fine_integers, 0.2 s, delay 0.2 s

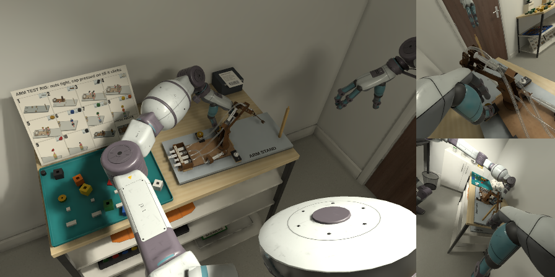R 803 -450 223, 0 1 -100, 9 100 1, 119, tips 21 -14 152, 30 130 154, 6 130 155. L 872 65 70, -19 -2 -98, -11 99 0, 19, tips 29 -41 152, 33 -80 154, 9 -80 154. Base. Camera -37 240 1015, 66 -9 -75, -10 -99 4
80331,-44981,22302,1392,31358,113,11900,2129,-1362,15190,2990,12960,15360,578,13027,15451,87214,6466,7014,1688,-29486,132,1881,2909,-4076,15210,3331,-7977,15429,909,-8018,15399,0,0,0

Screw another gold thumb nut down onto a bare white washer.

80460,-44933,22223,1392,31372,107,11900,2125,-1353,15192,2996,12954,15362,572,13023,15453,87368,6658,6420,1572,-29513,189,3277,1432,-2791,15338,3316,-8199,15496,912,-8143,15412,11,12,10
